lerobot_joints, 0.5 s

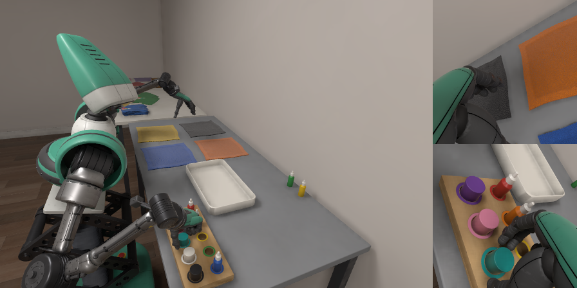R joints -19 40 62 131 93 -98 -40, 312 -399 867, 1 1 -100, 71 70 1, 47, tips 15 16 125, 24 77 125, 6 78 125, -10 39 65, -22 40 59. L joints 98 79 -56 121 73 -92 52, 498 325 1013, 1 -1 -100, -97 -26 0, 96, tips 15 12 123, 21 -106 124, 4 -106 125, -13 -107 122, -28 -104 102. Torso joints 155. Base. Camera 188 -934 1446, 34 84 -43, 93 -35 5
{"right_j1.pos": -19.3, "right_j2.pos": 39.6, "right_j3.pos": 61.7, "right_j4.pos": 131.3, "right_j5.pos": 93.2, "right_j6.pos": -98.5, "right_j7.pos": -39.6, "right_grip.pos": 49, "right_thumb_x.pos": 14.6, "right_thumb_y.pos": 15.8, "right_thumb_z.pos": 124.5, "right_index_x.pos": 23.9, "right_index_y.pos": 77.3, "right_index_z.pos": 125.2, "right_middle_x.pos": 6.2, "right_middle_y.pos": 77.6, "right_middle_z.pos": 125.3, "right_ring_x.pos": -10.0, "right_ring_y.pos": 39.2, "right_ring_z.pos": 64.6, "right_little_x.pos": -21.9, "right_little_y.pos": 39.6, "right_little_z.pos": 59.2, "left_j1.pos": 97.5, "left_j2.pos": 79.0, "left_j3.pos": -56.4, "left_j4.pos": 121.1, "left_j5.pos": 72.5, "left_j6.pos": -91.9, "left_j7.pos": 52.4, "left_grip.pos": 100, "left_thumb_x.pos": 15.1, "left_thumb_y.pos": 12.0, "left_thumb_z.pos": 123.1, "left_index_x.pos": 21.1, "left_index_y.pos": -105.7, "left_index_z.pos": 124.2, "left_middle_x.pos": 4.0, "left_middle_y.pos": -106.2, "left_middle_z.pos": 125.3, "left_ring_x.pos": -12.5, "left_ring_y.pos": -106.9, "left_ring_z.pos": 121.6, "left_little_x.pos": -28.1, "left_little_y.pos": -104.4, "left_little_z.pos": 102.2, "t1.pos": 154.9, "forward.pos": 0.0, "left.pos": 0.0, "turn_left.pos": 0.0}

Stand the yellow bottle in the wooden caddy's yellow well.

{"right_j1.pos": -18.0, "right_j2.pos": 41.9, "right_j3.pos": 63.4, "right_j4.pos": 131.1, "right_j5.pos": 95.5, "right_j6.pos": -100.1, "right_j7.pos": -37.0, "right_grip.pos": 49, "right_thumb_x.pos": 14.6, "right_thumb_y.pos": 15.8, "right_thumb_z.pos": 124.6, "right_index_x.pos": 23.8, "right_index_y.pos": 77.4, "right_index_z.pos": 125.2, "right_middle_x.pos": 6.2, "right_middle_y.pos": 78.1, "right_middle_z.pos": 125.3, "right_ring_x.pos": -10.0, "right_ring_y.pos": 39.6, "right_ring_z.pos": 64.9, "right_little_x.pos": -21.0, "right_little_y.pos": 38.7, "right_little_z.pos": 59.9, "left_j1.pos": 97.5, "left_j2.pos": 79.0, "left_j3.pos": -56.4, "left_j4.pos": 121.1, "left_j5.pos": 72.5, "left_j6.pos": -91.9, "left_j7.pos": 52.4, "left_grip.pos": 100, "left_thumb_x.pos": 15.1, "left_thumb_y.pos": 12.0, "left_thumb_z.pos": 123.1, "left_index_x.pos": 21.1, "left_index_y.pos": -105.7, "left_index_z.pos": 124.2, "left_middle_x.pos": 4.0, "left_middle_y.pos": -106.2, "left_middle_z.pos": 125.3, "left_ring_x.pos": -12.5, "left_ring_y.pos": -106.9, "left_ring_z.pos": 121.6, "left_little_x.pos": -28.1, "left_little_y.pos": -104.4, "left_little_z.pos": 102.2, "t1.pos": 154.9, "forward.pos": 0.0, "left.pos": 0.0, "turn_left.pos": 0.0}
